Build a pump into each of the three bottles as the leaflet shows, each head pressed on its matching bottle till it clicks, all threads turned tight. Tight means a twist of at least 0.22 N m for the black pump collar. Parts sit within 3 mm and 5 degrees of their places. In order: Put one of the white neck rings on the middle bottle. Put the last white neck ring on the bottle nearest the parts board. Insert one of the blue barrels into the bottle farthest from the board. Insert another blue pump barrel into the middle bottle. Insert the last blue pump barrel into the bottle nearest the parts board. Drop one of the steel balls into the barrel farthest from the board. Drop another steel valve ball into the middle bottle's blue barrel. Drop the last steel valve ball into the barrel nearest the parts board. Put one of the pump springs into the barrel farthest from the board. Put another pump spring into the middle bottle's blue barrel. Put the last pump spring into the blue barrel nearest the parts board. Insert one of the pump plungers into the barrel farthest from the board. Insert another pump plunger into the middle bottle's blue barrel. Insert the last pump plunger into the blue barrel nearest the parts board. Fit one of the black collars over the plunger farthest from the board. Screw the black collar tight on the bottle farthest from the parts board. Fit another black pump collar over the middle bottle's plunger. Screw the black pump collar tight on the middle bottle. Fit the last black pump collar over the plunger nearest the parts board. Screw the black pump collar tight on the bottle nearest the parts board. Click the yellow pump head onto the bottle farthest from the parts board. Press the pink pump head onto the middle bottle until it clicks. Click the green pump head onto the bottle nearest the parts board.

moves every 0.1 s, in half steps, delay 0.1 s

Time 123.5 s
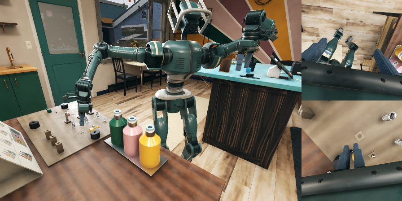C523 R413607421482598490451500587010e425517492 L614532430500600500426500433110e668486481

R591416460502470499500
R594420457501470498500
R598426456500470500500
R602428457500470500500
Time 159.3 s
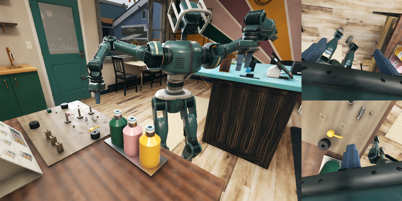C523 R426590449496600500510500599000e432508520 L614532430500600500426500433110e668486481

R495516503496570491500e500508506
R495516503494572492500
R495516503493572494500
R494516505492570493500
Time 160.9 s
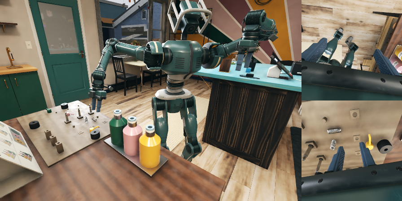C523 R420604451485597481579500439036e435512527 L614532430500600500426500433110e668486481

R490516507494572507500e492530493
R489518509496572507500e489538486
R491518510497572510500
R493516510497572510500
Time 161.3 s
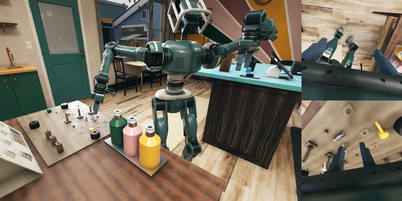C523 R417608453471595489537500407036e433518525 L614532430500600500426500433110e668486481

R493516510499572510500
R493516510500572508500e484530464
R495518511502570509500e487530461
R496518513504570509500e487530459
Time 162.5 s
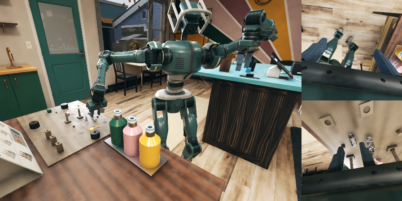C523 R415614458466589531432500427036e427530508 L614532430500600500426500433110e668486481

R492528500500496500500
R494528500
R498522499
R500518500
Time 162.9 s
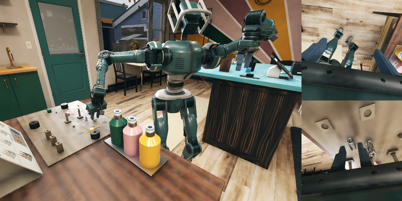C523 R413619458466589531433500426028e426531506 L614532430500600500426500433110e668486481

R500514500
R500508500
hold
hold
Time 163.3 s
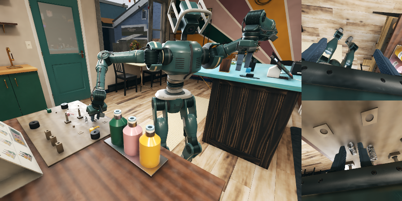C523 R413622458466589531433500426028e426531504 L614532430500600500426500433110e668486481

hold
R500502500
R500506500
R500508500
R501508498
R501510498
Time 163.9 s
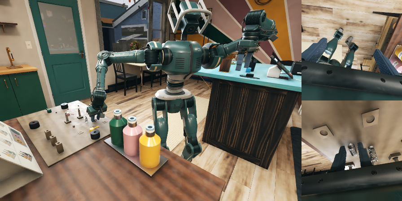C523 R413623458466589531433500426028e426531503 L614532430500600500426500433110e668486481

R500510500
R500500500
hold
hold
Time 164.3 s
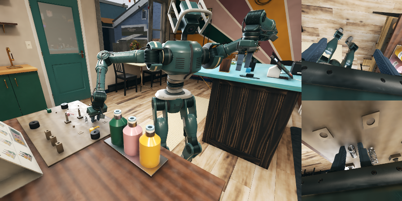C523 R414624457466589531433500425028e426531502 L614532430500600500426500433110e668486481

hold
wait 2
R499500502
hold
R500498500
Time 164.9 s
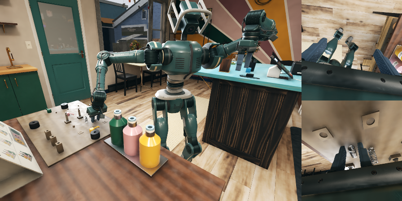C523 R413624458466589531433500426028e426531503 L614532430500600500426500433110e668486481

hold
hold
hold
R500500500500500500472
hold
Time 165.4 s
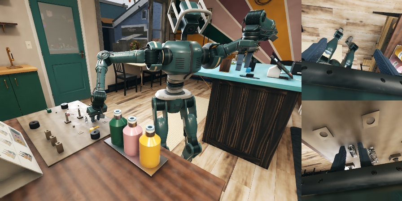C523 R413624458466589531433500426028e426531503 L614532430500600500426500433110e668486481

hold
hold
hold
hold
R500486500
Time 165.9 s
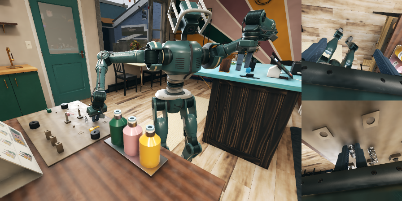C523 R413624458466589531433500426016e426531503 L614532430500600500426500433110e668486481

R500462500
R512438489492492491500
R532420470480482475500e515496569
R552410451473472463500e519510570
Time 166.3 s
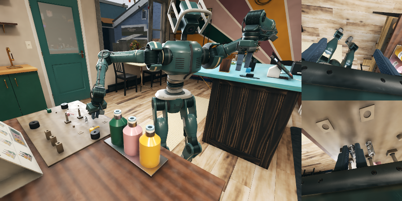C523 R415616456468591528435500424016e427529508 L614532430500600500426500433110e668486481

R566408438470468454500
R575410430469466449500
R581412430472466446500
R585412429477464443500e493524473
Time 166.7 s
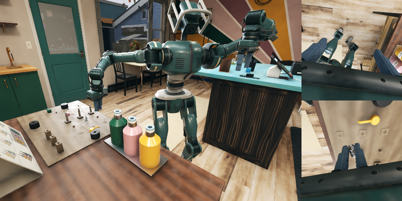C523 R428597445495600503453500412016e430532519 L614532430500600500426500433110e668487481

R588414428480464442500e488528449
R591418425482466441500e485520437
R593424425486466440500e484508420
R597430426490466441500e485498408
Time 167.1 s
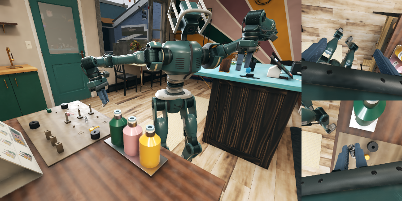C523 R446578430537593492478500402016e428536510 L614532430500600500426500433110e668486481

R600438423495466440500e489488395
R597458424499468441500
R592484429501470446500
R575506443503474455500
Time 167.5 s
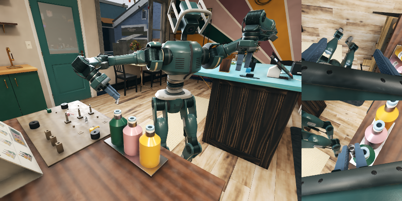C523 R467565414574568504504501400016e425534488 L614532430500600500426500433110e668487481

R551522461504482466500
R527524479502490480500
R510514493500496492500
hold
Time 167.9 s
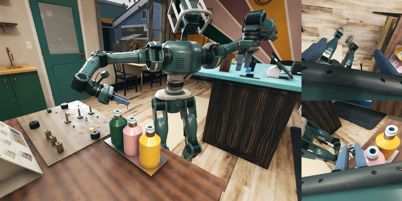C523 R479568405587546518520500402016e428527469 L614532430500600500426500433110e668487481

hold
hold
R507500477
R514500458
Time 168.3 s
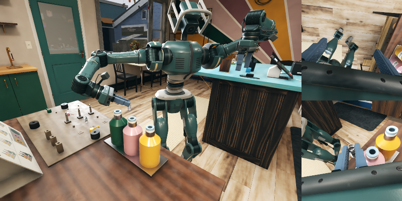C523 R479568404587545518520500402016e428527469 L614532430500600500426500433110e668487481

R520500454
R516500459
R512500468
R509502478
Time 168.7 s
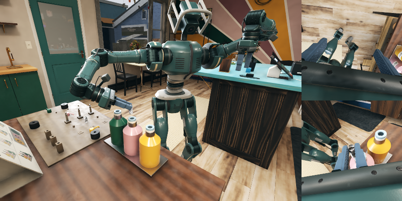C523 R483568395587545518520500402016e432524459 L614532430500600500426500433110e668487481

R506506487
R501512496
R500520500
R500526500
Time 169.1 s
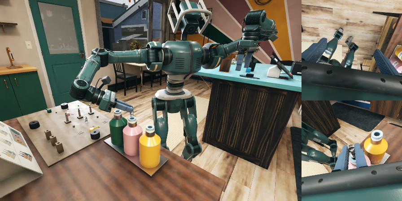C523 R484570392587545518520500402016e433524455 L614532430500600500426500433110e668487481

R500528500e501512498 Le502500501
R498526499
R498522501
R500514500
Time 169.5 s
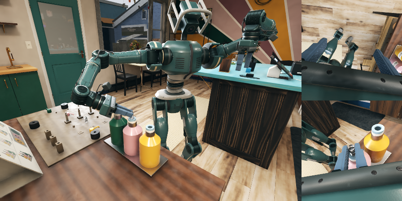C523 R484576392588545518520500402016e434526454 L614532430500600500426500433110e668486481

hold
hold
hold
R500500500500500500518
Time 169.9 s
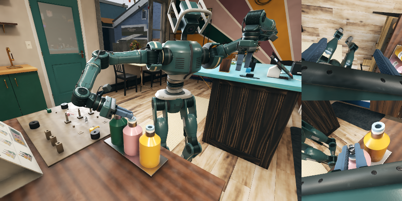C523 R484577392587545518520500402016e434526454 L614532430500600500426500433110e668486481

hold
hold
hold
hold
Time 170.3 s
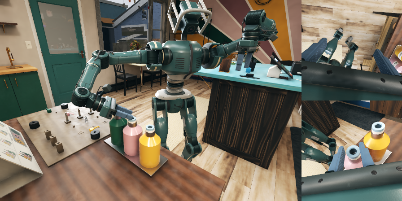C523 R484577392587545518520500402034e434526454 L614532430500600500426500433110e668486481

hold
R500488500499502502500
R498466499499504504500
R479454508499510510500
R445462523498520520500
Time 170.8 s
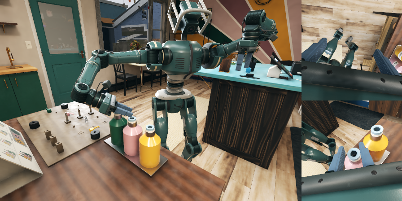C523 R483573392587547516518500402034e433526456 L614532430500600500426500433110e668486481

R416482538498528529500
R398508549499532533500
R392528556501532534500
R393538558502532534500
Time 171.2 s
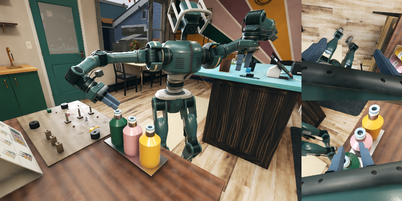C523 R465571401576565497496500400034e426528475 L614532430500600500426500433110e668486481

R394544563506534535500
R397546568508534536500
R400548571510532536500e505502583
R401550573513532535500e509500576
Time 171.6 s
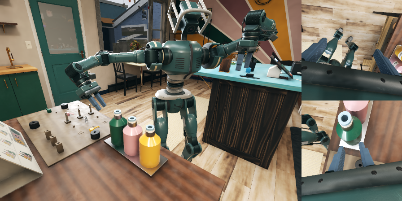C523 R442581415554583484471500404034e425529496 L614532430500600500426500433110e668487481

R405554576513534533500e511494568
R408556579516534532500e513484562
R411556582518532530500e511482547
R415556583520532531500e512480537
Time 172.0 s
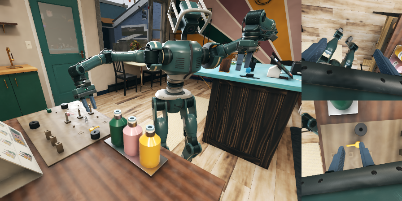C523 R422593431528594483448500414034e428528512 L614532430500600500426500433110e668486481

R419556585523534530500e508482529
R428556581522532525500
R442550569519526520500
R460540551514518515500
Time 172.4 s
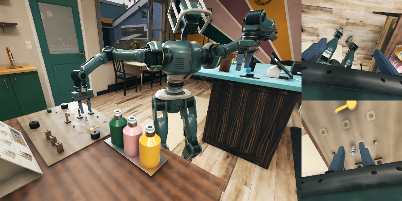C523 R405605449506600495429500429034e430524518 L614532430500600500426500433110e668486481

R479524529508510509500
R493510510503504505500
R498502501501502502500
R500500500
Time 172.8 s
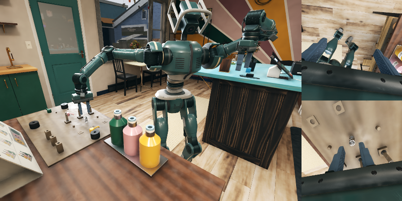C523 R401610454500600499425500434034e430523518 L614532430500600500426500433110e668487481

hold
R501510498500500500494
R501528496
R499536496
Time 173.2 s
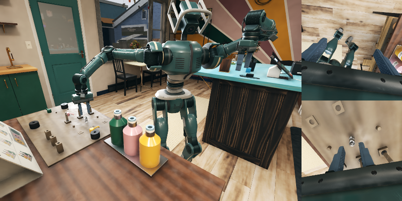C523 R401611454500600500424500434029e429523518 L614532430500600500426500433110e668487481

R499534498
R500522500
R500510500
R500502500
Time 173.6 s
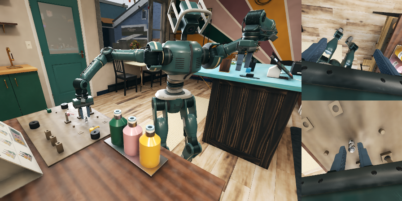C523 R401617454500600500424500434028e428525515 L614532430500600500426500433110e668487481

hold
hold
R500500500500500500472
hold
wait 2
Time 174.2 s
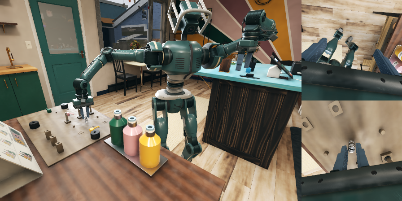C523 R401617454500600500424500434017e428525515 L614532430500600500426500433110e668487481

hold
hold
R502486501500498500500
R502464499e506494516
R517442486500490500500e506488514
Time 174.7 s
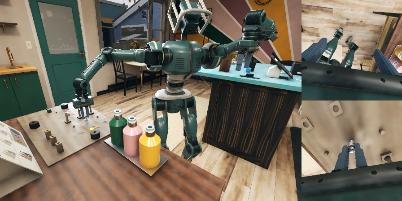C523 R401616454500600500425500434016e429525515 L614532430500600500426500433110e668487481

R541428466501478498500e503480505
R563424450502468499500e499480496
R574426438502464501500e495486482
R580428434500462500500e491494472
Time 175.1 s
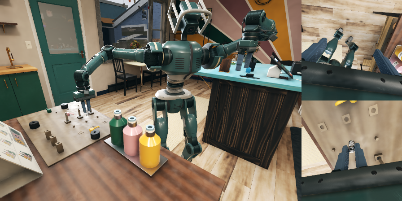C523 R409602447500600500435500424016e429521517 L614532430500600500426500433110e668487481

R584432435501462498500
R584434433501464498500
R584440433501464498500
R587442432501464498500
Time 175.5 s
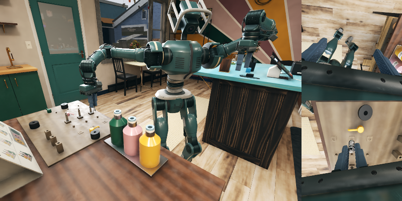C523 R427586433500600500459500409016e427520509 L614532430500600500426500433110e668486481

R587444430501464498500e491514418
R587450430501464498500
R584458433500466500500
R573470442500472500500
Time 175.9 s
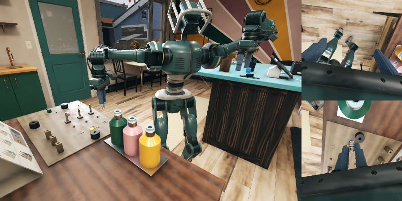C523 R445574418500600500485500401016e425522492 L614532430500600500426500433110e668487481

R555482456498478499500
R533492472499486498500
R514498489
hold
